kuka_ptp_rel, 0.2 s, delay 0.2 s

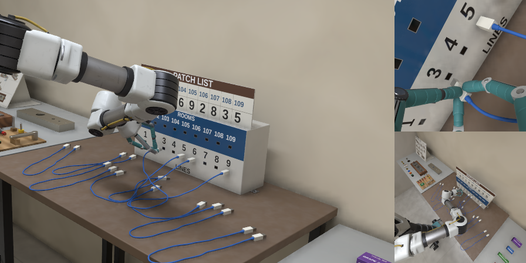R joints 74 23 -113 100 14 -70 -73, 688 12 74, 76 1 -64, -64 -1 -76, 4, tips 0 -3 195, 11 4 198, -11 3 198. Torso joints 454. Base. Camera -512 -1253 646, 72 64 -28, 68 -73 7

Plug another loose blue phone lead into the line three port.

PTP_REL {A1 -0.25, A2 -0.32, A3 0.13, A4 -1.21, A5 -0.72, A6 0.40, A7 0.53}
GRIP(26.3)
